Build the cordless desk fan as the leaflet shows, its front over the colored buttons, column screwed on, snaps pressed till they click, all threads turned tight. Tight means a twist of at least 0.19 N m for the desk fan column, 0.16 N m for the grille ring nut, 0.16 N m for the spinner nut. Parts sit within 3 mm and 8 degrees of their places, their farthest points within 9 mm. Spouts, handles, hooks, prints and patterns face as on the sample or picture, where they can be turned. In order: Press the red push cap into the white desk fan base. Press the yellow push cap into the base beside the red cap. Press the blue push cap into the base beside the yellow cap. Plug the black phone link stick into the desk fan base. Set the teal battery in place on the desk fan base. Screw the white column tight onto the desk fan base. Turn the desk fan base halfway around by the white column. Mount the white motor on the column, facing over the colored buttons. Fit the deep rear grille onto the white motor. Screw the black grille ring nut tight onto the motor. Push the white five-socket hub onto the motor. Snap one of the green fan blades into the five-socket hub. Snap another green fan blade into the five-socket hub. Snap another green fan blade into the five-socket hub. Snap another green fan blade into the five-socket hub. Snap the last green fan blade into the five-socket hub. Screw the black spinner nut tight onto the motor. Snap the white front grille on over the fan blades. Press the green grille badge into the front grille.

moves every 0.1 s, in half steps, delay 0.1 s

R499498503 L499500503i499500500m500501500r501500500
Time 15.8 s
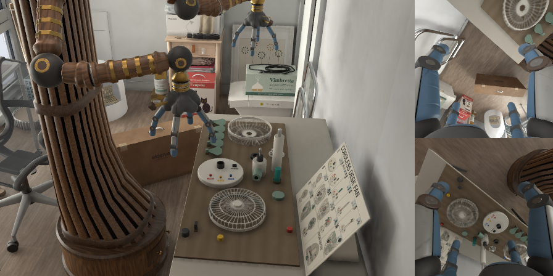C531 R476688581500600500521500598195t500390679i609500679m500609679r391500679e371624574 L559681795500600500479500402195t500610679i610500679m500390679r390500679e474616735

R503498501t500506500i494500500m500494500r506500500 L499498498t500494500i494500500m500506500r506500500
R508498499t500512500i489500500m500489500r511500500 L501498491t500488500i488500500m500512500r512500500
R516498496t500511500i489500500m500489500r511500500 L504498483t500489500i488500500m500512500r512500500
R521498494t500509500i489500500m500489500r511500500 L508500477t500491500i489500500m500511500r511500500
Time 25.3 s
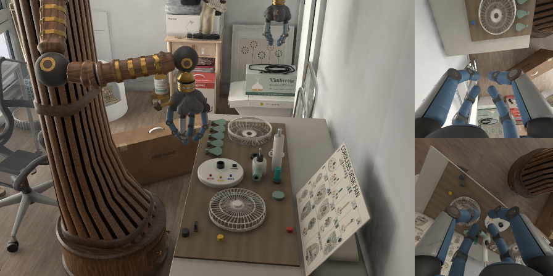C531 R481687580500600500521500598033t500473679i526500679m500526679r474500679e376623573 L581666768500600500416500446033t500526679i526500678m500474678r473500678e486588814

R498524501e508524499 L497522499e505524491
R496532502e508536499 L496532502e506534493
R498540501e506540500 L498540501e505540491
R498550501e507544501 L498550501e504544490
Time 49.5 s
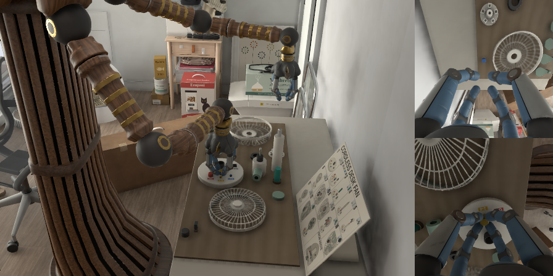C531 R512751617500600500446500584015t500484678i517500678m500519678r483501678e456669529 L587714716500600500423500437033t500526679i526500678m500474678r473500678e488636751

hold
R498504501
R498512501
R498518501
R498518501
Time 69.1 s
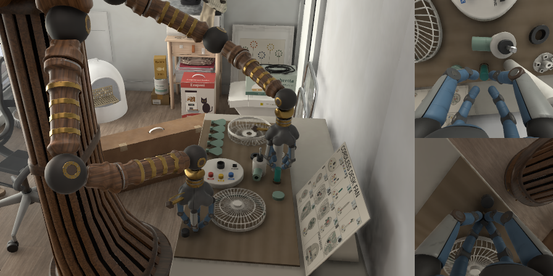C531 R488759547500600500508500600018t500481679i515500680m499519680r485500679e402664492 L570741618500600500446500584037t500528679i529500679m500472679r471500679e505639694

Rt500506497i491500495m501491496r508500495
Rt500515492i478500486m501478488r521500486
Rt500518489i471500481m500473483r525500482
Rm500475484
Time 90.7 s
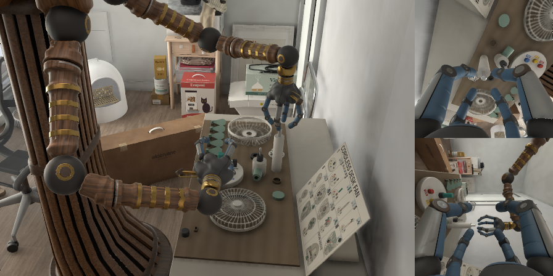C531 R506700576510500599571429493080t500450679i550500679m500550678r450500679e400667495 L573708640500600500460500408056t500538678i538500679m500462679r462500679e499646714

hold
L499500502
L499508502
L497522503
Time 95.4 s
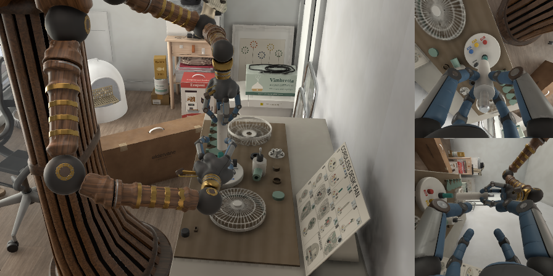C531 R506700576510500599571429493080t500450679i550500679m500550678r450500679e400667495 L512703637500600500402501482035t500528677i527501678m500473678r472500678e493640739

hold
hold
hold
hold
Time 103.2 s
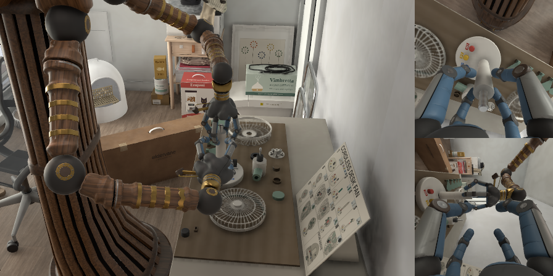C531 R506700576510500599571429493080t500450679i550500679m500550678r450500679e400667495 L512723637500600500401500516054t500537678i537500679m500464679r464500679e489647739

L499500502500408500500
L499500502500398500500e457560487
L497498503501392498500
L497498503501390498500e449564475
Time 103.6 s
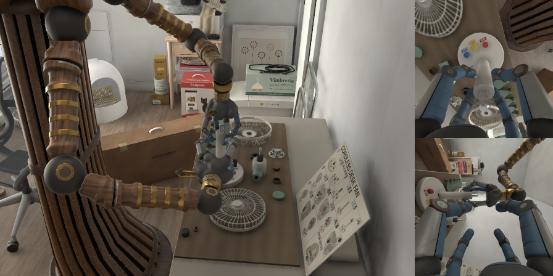C531 R506700576510500599571430493080t500450679i550500679m500550678r450500679e400667495 L512723637499600500412499452054t500537678i537500679m500464679r464500679e480659737

L498500501500390500500
L498500501500390500500e444564464
L496500501501390498500
L499500502501390498500e443558454
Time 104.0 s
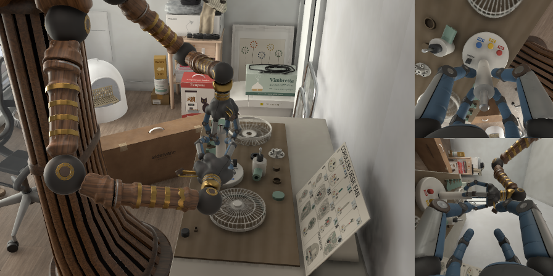C531 R506700576510500599571429493080t500450679i550500679m500550678r450500679e400667495 L512723637500600500487500401054t500537678i537500679m500464679r464500679e466674729

L496500501502420499500
L499500502502464499500
hold
hold
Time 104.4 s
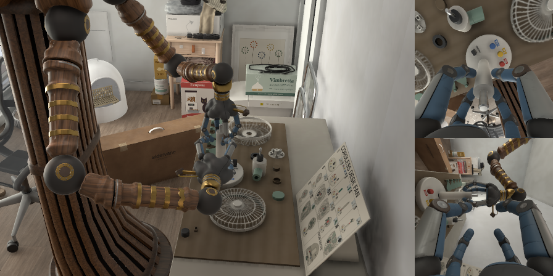C531 R506700576510500599571429493080t500450679i550500679m500550678r450500679e400667495 L512723637499600500524501403054t500537678i537500679m500464679r464500679e461680724

L498498501499502498500
Lt500496500i495500500m500505500r504500500
hold
Lt500496500m500505500r505500500
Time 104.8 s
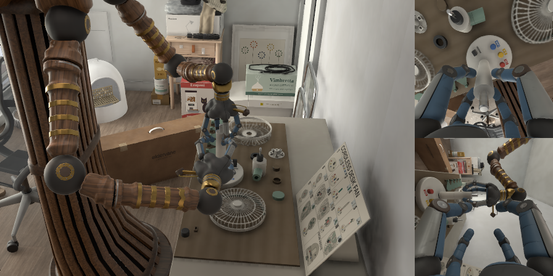C531 R506700576510500599571429493080t500450679i550500679m500550678r450500679e400667495 L512723637500600500523500403050t500535678i535500679m500465679r465500679e461679724

Lt500496500i495500500m500505500r505500500
Lt500496500i495500500m500505500r505500500
Lt500496500i495500500m500505500r505500500
Lt500496500i495500500m500501500r505500500
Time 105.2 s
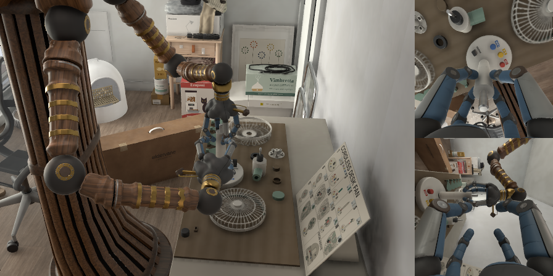C531 R506700576510500599571429493080t500450679i550500679m500550678r450500679e400667495 L512723637500600500523500403040t500530679i529500679m500471679r471500679e461679724

Lt500501500i499500499m500502499r501500499
Lt500489495i482500491m500518491r518500491
Lt500479488i468500480m500533480r532500480
Lt500472483i459500472m500542472r541500472
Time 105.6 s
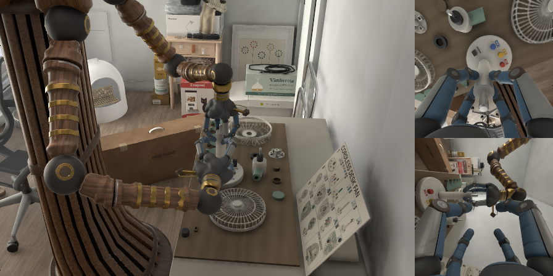C531 R506700576510500599571430493080t500450679i550500679m500550678r450500679e400667495 L512724637500600500523500403035t500527678i527500678m500473678r473500678e461679724

Lm500540473
L499498502500516500500t500474484
L499498502499542498500e527476522
L498498501498572499500
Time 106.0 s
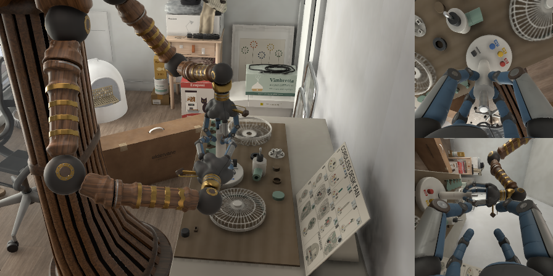C531 R506700576510500599571429493080t500450679i550500679m500550678r450500679e400667495 L512724637501600500502500400034t500527677i527500678m499473678r473501678e463677726

L498498501498596501500m501540473e557444540
L499498502500608500500
L499498502500610500500e562430536
L498498501500610500500
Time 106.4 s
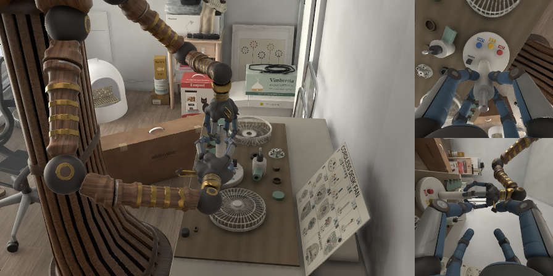C531 R506700576510500599571429493080t500450679i550500679m500550678r450500679e400667495 L512724637501600500437501422034t500527677i527500678m500473678r473500678e476664735

L499498502500610500500e559428525
L499498502498610501500
L499498502498610501500e551428513
L498498501500610500500
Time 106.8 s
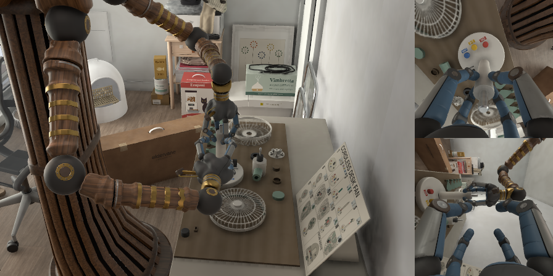C531 R506700576510500599571429493080t500450679i550500679m500550678r450500679e400667495 L512724637501600500400501495034t500527677i527500678m499473678r473501678e487649739

L498498501500608500500r539499473
L499498502500606500500e541434499
L499498502500606500500
L499498502500604500500e539434491
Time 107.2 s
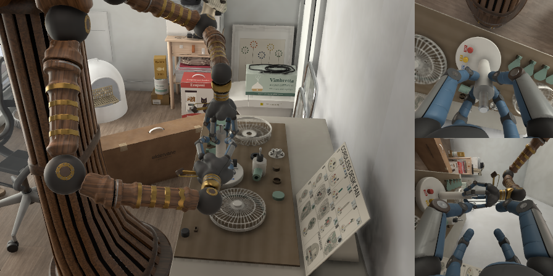C531 R506700576510500599571429493080t500450679i550500679m500550678r450500679e400667495 L512724637501600500428501569034t500527677i527500678m500473678r473500678e496634739

L498498501500604500500
L498498501502604499500
L498498501502604499500e531444483
L499498502500602500500
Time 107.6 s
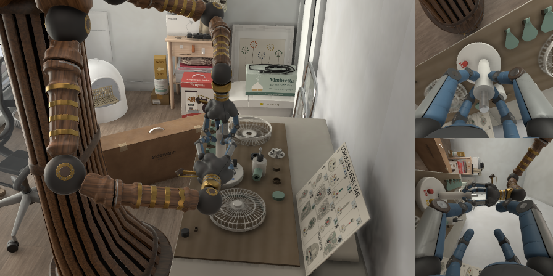C531 R506700576510500599571429493080t500450679i550500679m500550678r450500679e400667495 L512724637501600500498500600034t500527677i527500678m500473678r473500678e504621736

L499498502500600500500e524446483
L499498502500600500500
L498498501499600498500e522450475
L498498501499600498500
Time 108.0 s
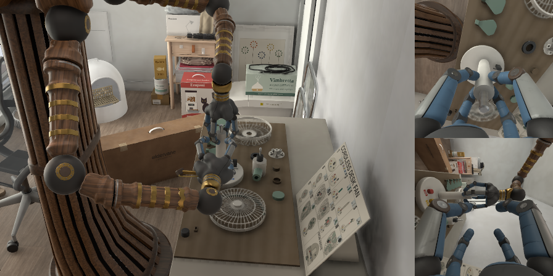C531 R506700576510500599571429493080t500450679i550500679m500550678r450500679e400667495 L512724637500600499567500574034t500527677i527500678m500473678r473500678e508610732

L499498502501600498500
L498498501502602499500e518454474
L498498501500602500500
L498498501499600498500e514456475
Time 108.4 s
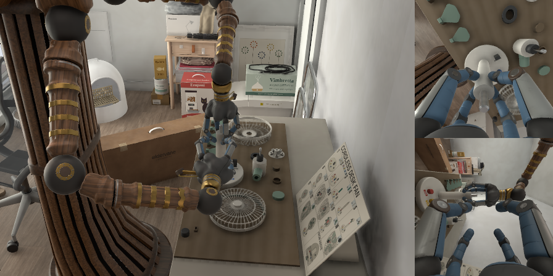C531 R506700576510500599571429493080t500450679i550500679m500550678r450500679e400667495 L512724637500600500600500497034t500527677i527500678m500473678r473500678e512600727

L499498502499600498500
L498498501499600498500
L498498501500600500500e510464470
L499498502500600500500
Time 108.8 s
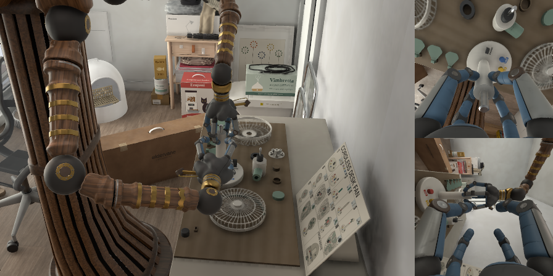C531 R506700576510500599571429493080t500450679i550500679m500550678r450500679e400667495 L512724637500600500577500436034t500527677i527500678m500473678r473500678e515592721

L499498502499600498500e510460468
L498498501499602498500
L498498501499600498500i461500474r539498474
L499498502500570500500
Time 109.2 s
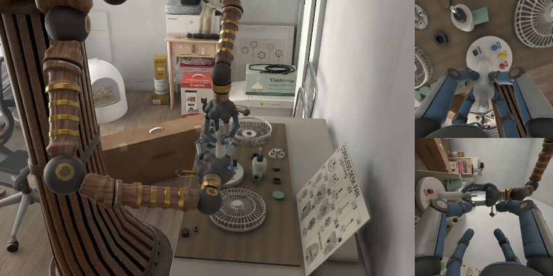C531 R506700576510500599571429493080t500450679i550500679m500550678r450500679e400667495 L512724637501600500512500401034t500527677i527500678m500473678r473500678e516584714

L499498502500530500500
hold
hold
L499498502498502499500t500483491i473500485m501528485r527499485
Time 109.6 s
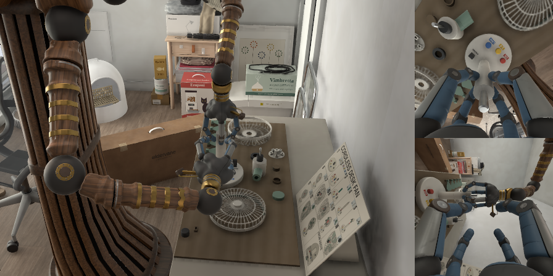C531 R506700576510500599571429493080t500450679i550500679m500550678r450500679e400667495 L512724637500600500499500400034t500527677i527500678m500473678r473500678e516583713

L499496502t500496498i493500497m500507497r507500497
L498496501500478500500t500501500i501500500m500499500r499500500
L498498501500446500500t500501500i501500500m500499500r499500500e499514511
L499498502498420501500t500501499i501500499m500499499r499500499
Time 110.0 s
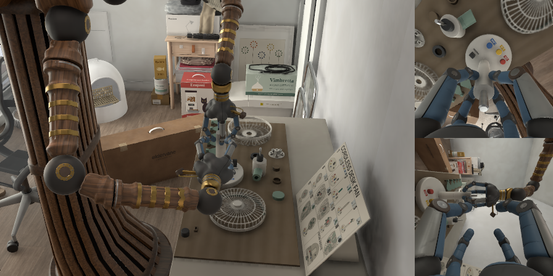C531 R506700576511500599571429493080t500450679i550500679m500550678r450500679e400667495 L512724637501600500517500401039t500529678i529500679m500470679r471500679e516584715

L499498502498406501500t500502499i501500499m499499499r498501499
L497500503498400501500t500507500i507500499m499494499r494501499e493536527
L497498503500400500500t500508501i508499500m499492500r493501500
L496500501500400500500t500505502i506500501m500494501
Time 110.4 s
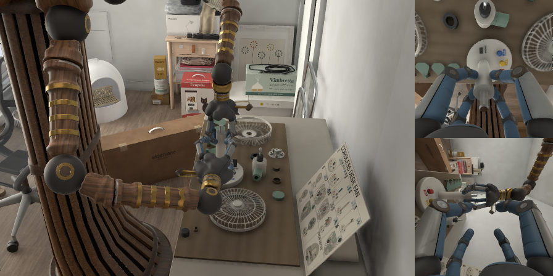C531 R506700576510500599571429493080t500450679i550500679m500550678r450500679e400666495 L512724637500600500578500438050t500535678i534500678m500466678r466500678e515591721

L498500501499398498500r497500501e491540521
L499500502500398500500
L499498502498400501500
L499498502500400500500m500501500e486546525
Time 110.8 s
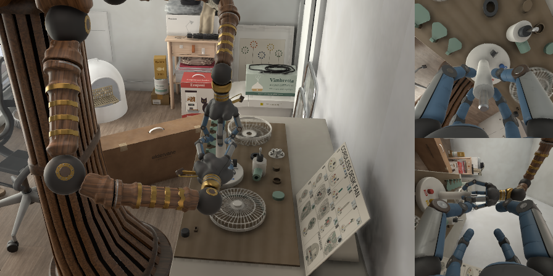C531 R506700576510500599571430493080t500450679i550500679m500550678r450500679e400667495 L512724637500600499600500510054t500537679i537500679m500463679r463500679e512600728

L497500503500400500500
L496500501500400500500e485544521
L496500501500400500500
L499500502500400500500e482546518
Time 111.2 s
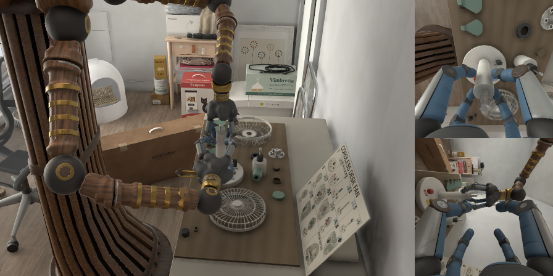C531 R506700576510500599571429493080t500450679i550500679m500550678r450500679e400667495 L512724637500600500565500576054t500537679i537500679m500463679r463500679e508610732

L499500502499400498500
L499500502500398500500
L498498501498398501500e477554513
L499498502498400501500
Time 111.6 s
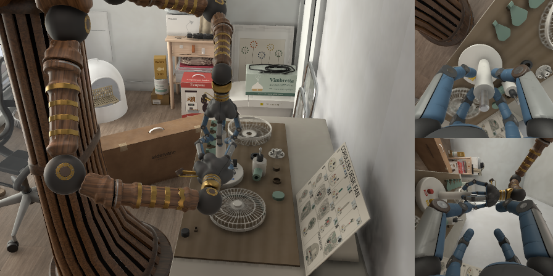C531 R506700576510500599571429493080t500450679i550500679m500550678r450500679e400667495 L512724637500600500494500600054t500537679i537500679m500463679r463500679e503622737

L497500503500400500500
L497500503500396500500e471558508
L498500501499394498500
L498500501499396498500
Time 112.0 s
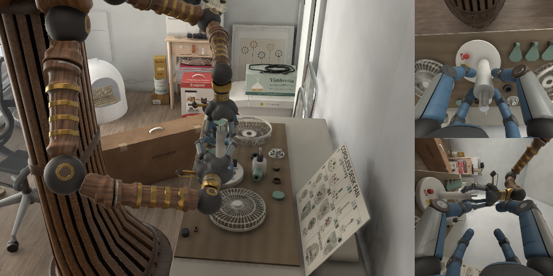C531 R506700576510500599571430493080t500450679i550500679m500550678r450500679e400667495 L512724637501600500419501559054t500537679i537500679m500463679r463500679e496635739

L498498501500396500500e463562500
L499498502500394500500
L499500502500394500500e459562495
L497502503499392498500
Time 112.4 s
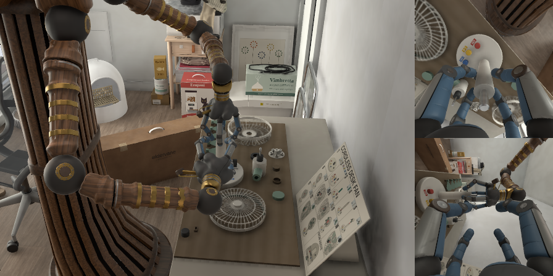C531 R506700576510500599571429493080t500450679i550500679m500550678r450500679e400667495 L512724637500600500402500483054t500537679i537500679m500463679r463500679e487649739

L499500502499390498500e451566487
L496498501498390501500
L499498502500390500500e447566475
L498500501500390500500
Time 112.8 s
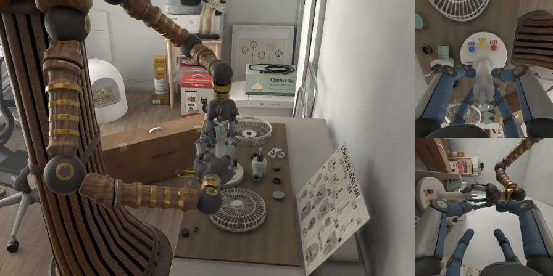C531 R506700576510500599571429493080t500450679i550500679m500550678r450500679e400667495 L512724637500600499439499421054t500537679i537500679m500463679r463500679e475664735

L498500501499390498500e444564462
L496500501499390498500
L497500503500400500500e448552456
L496500501502440499500
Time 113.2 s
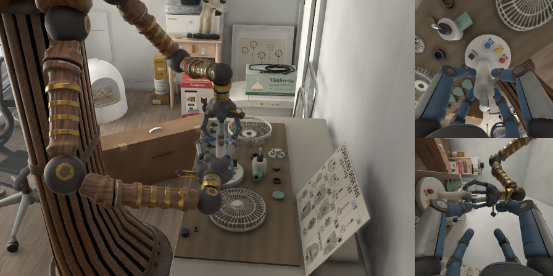C531 R506700576510500599571429493080t500450679i550500679m500550678r450500679e400667495 L512724637500600499515499401054t500537679i537500679m500463679r463500679e462678727

hold
hold
hold
Lt500496500i497500500m500504500r503500500
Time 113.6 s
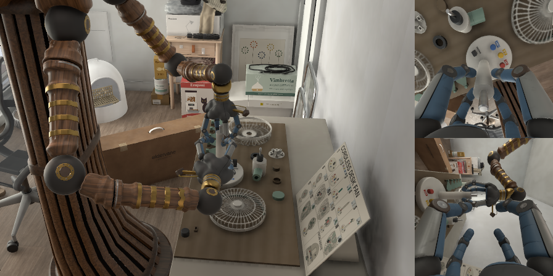C531 R506700576510500599571430493080t500450679i550500679m500550678r450500679e400667495 L512724637501600500523500403054t500537679i537500679m500463679r463500679e461679725

Lt500494500i495500500m500505500r504500500
Li495500500m500505500r504500500
L499498502t500494500i495500500m500505500r505500500
Lt500494500i495500500m500505500r504500500
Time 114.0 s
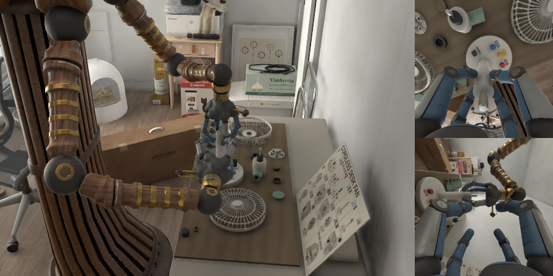C531 R506700576510500599571429493080t500450679i550500679m500550678r450500679e400667495 L512724637501600500523500403042t500530679i532500679m500469679r467500679e461679725

Lt500494500i495500500m500505500r505500500
Lt500500499i495500500m500501500r505500500
Li499500500r505500500
Lt500491496i490500495m500511495r508500496
